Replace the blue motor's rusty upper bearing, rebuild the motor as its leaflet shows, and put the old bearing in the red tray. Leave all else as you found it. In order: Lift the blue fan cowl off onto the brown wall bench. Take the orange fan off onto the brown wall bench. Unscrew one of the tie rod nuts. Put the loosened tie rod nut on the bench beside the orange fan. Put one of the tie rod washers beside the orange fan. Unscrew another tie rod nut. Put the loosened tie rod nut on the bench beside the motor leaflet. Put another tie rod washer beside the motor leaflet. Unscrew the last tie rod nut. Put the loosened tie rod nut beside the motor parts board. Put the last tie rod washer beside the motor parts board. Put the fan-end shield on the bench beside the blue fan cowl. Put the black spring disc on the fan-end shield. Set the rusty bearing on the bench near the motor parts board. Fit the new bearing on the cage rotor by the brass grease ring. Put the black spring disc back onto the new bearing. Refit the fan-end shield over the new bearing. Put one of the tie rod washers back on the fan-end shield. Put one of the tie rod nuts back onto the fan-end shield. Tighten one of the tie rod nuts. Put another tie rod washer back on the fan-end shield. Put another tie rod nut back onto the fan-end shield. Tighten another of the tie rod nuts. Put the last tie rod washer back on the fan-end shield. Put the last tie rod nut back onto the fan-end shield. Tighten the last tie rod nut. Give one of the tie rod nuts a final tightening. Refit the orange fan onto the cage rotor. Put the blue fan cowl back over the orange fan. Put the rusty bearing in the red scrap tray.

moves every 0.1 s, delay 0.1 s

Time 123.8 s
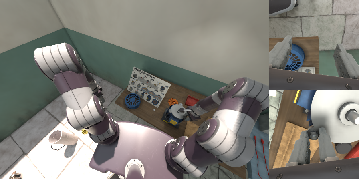C555 R601683309500600500502500600021e586561290 L431659339500600500427500569080e448543305

R500499499500558500500
R500499499500559500500
R499499499501559500500
R499499499501558500500
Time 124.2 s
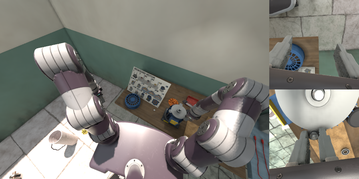C555 R602683309500600499578500562021e586561290 L431659339500600500427500569080e448543305

R500500499500545500500
R500500499500522500500
hold
hold
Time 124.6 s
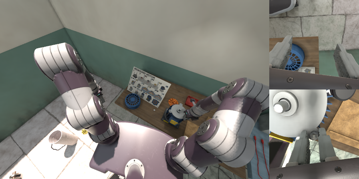C555 R602683309500600500600500504021e586561290 L431659339500600500427500569080e448543305

R500499499500500500479
hold
hold
hold
